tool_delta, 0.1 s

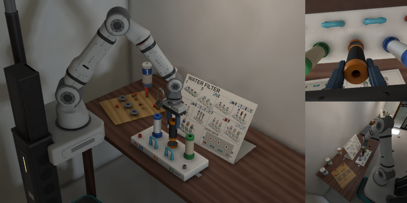R 91 1208 1702, -1 100 0, -67 -1 74, 39. Base. Camera 1375, 0 54 84, 100 0 0

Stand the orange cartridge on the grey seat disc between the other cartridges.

R500500516500500500490 B500500500
